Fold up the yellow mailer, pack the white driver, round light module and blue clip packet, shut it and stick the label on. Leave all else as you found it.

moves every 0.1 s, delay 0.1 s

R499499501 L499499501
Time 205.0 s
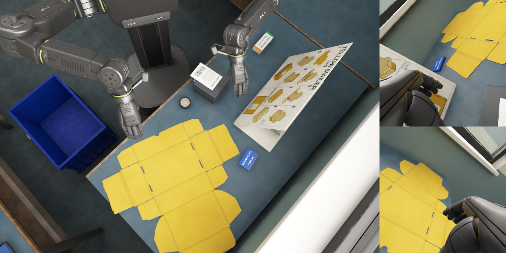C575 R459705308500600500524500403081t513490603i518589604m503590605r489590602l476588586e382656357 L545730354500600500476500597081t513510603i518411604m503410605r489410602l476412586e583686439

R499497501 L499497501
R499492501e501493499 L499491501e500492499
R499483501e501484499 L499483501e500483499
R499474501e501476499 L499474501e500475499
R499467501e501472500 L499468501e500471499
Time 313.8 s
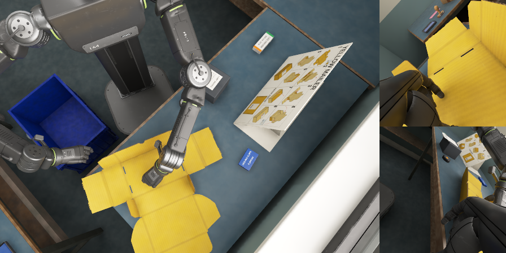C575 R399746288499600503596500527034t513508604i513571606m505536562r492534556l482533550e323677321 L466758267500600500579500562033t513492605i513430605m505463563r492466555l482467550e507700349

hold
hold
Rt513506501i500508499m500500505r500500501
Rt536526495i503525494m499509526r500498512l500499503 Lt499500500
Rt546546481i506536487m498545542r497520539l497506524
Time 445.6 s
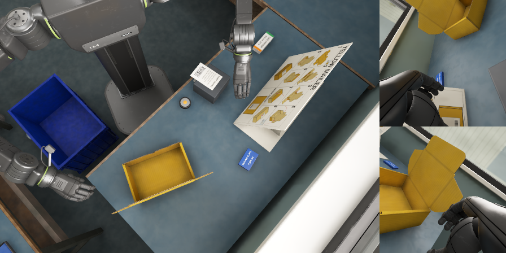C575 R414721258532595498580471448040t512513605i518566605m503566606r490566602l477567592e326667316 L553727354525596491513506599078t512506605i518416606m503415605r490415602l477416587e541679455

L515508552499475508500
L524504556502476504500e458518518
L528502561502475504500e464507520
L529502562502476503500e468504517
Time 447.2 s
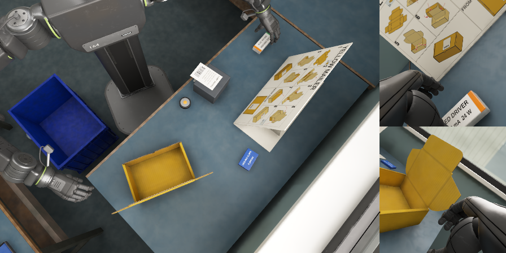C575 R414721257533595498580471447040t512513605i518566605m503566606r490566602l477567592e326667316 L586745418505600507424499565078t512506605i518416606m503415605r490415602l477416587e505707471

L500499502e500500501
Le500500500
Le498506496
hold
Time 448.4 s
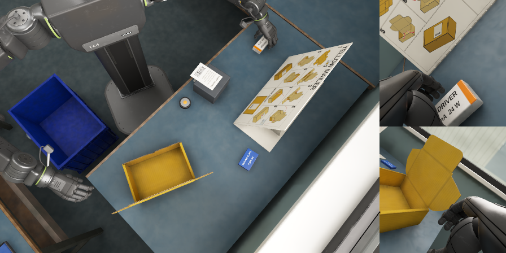C575 R413721257533595498580471447040t512513605i518566605m503566606r490566602l477567592e326667316 L587756419506600508424500565064t513500605i517422606m503424605r490423602l477417588e504709469

Lt500497500i500503500m500505500r500505500l500505502
Lt500497500i500503500m500505500r500505500l500504501
Lt500497500i500503500m500505500r500505500l500505501
Lt500497500i500503500m500505500r500505500l500508501
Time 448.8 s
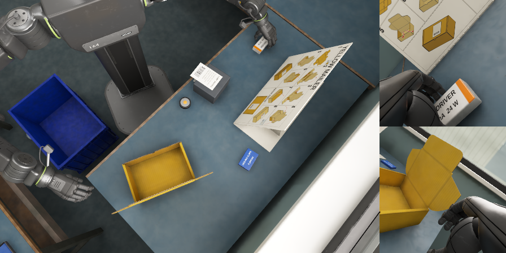C575 R413721257533595498580471447040t512513605i518566605m503566606r490566602l477567592e326667316 L587757419506599508424500565056t513496605i517426606m503430605r490429602l477423591e504709469

Lt500497500i500503500m500505500r500505500l500507501
Lt500497500i500503500m500505500r500505500l500506500
Lt500497500i500504500m500505500r500505500l500505500
Lt500496500m500505500r500505500l500505500
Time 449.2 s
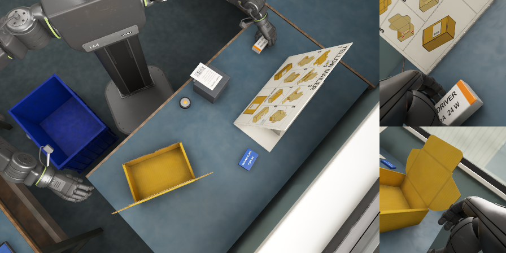C575 R413721257533595498580471447040t512513605i518566605m503566606r490566602l477567592e326667316 L587757419506599508424500565048t513493605i517429606m504435605r490435602l477431592e504709469

Li500504500m500505500r500505500l500505500
Lt500501500i500505500m500501500r500505500l500505500
Lr500501500l500505500
Li500506500r500499500l500505500
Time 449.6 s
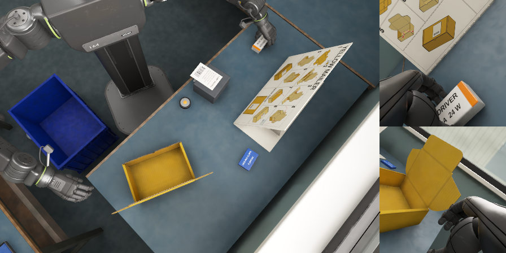C575 R413721257533595498580471447040t512513605i518566605m503566606r490566602l477567592e326667316 L587757419506599508424500565043t513492605i517434606m503439606r490440602l477438592e504709469

Li500506500l500505500
Li500506500l500505500
Li500507500l500505500
Lt500494499i500503499m500502499r500501499l500501500
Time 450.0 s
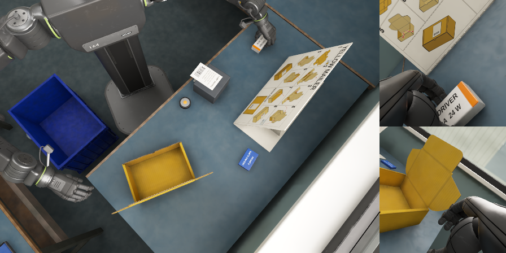C575 R413721257533595498580471447040t512513605i518566605m503566606r490566602l477567592e326667316 L587757419506599508424500565041t513493605i517440606m503439606r490439603l477444592e504709469

Lt501486499i500505498m500504499r500502499
Lt501479497i500508497m500505498r500503499
Li500510498r500502500
Lt501480497i500513497m500507498l500502500
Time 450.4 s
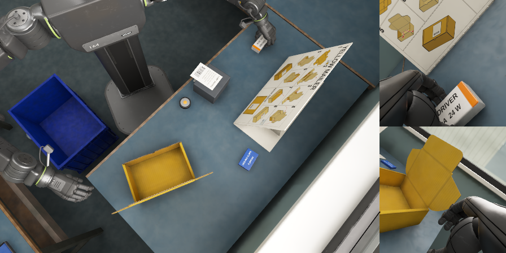C575 R413721257533595498580471447040t512513605i518566605m503566606r490566602l477567592e326667316 L587757419506599508424500565038t513491605i518441605m503440605r490440602l477445592e504709469

Lm500507499
hold
L500487500r500502500
L500464500e501499501
L498445499500503499500e503495502
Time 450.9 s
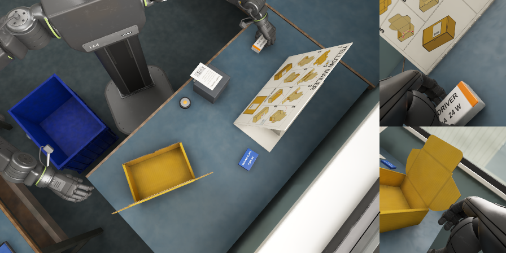C575 R413721257533595498580471447040t512513605i518566605m503566606r490566602l477567592e326667316 L587756419506599508424500565037t513490605i518441606m503441605r490440602l477447592e504709469

L495438496500510499500r500503499
L492443488500518500500e514471513
L487453476500523500500e519468512
L482467464500524501500e520475506
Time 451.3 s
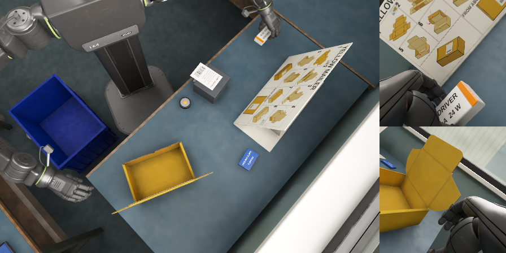C575 R413721257533595498580471447040t512513605i518566605m503566606r490566602l477567592e326667316 L586738417508599507430501571037t513491605i518441606m503441605r490441602l477447592e506705471

L478481455500525501500e520486498
L475491450500525501500e520492493
L474496447499525500500e522494490
L474497447499525500500e524494488
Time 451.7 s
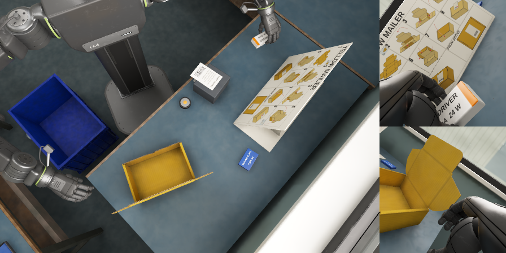C575 R413721257533595498580471447040t512513605i518566605m503566606r490566602l477567592e326667316 L580729404509599505452500588037t513491605i518441606m503441605r490441602l477447592e513698472

L474498447499525500500e527493486
L474498448500525500500e530492482
L474498448500525500500e532490480
L473498448500525500500e534487477
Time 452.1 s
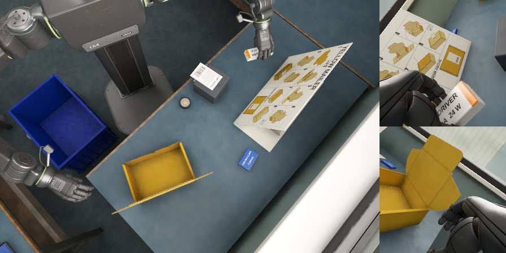C575 R413721257532595498580471447040t512513605i518566605m503566606r490566602l477567592e326667316 L571729386511599502479500598037t513491605i518441606m503441605r490441602l477447592e522696467

L473498448499525500500
L473498448499525500500t499480497i499512497e540468473
L472498449499524501500e543454468
L471498449500524501500e544444462
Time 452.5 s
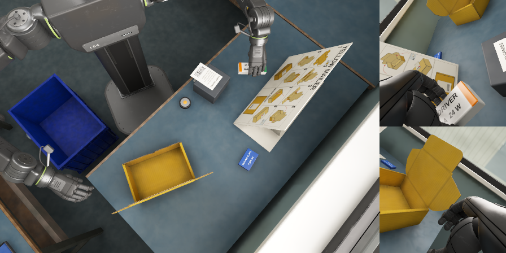C575 R413721257532595498580471447040t512513605i518566605m503566606r490566602l477567592e326667316 L563728368511599499508500600037t513491605i518441606m503441605r490441602l477447592e534690459

L471498450500524501500e541444454
L470498449500525500500e536450446
L470499449499525500500e530460441
L470499448499525500500
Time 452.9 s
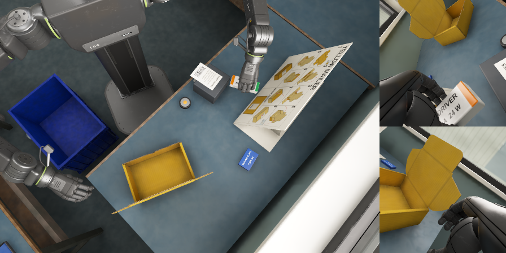C575 R414721257532595498580471447040t512513605i518566605m503566606r490566602l477567592e326667316 L553728351510599497535499594037t513491605i517441606m503441605r489441602l477447592e547672445

L470499449499524500500
L470498449499524500500e514485435
L470498449499525500500e508492435
L469499449499525501500e504500435
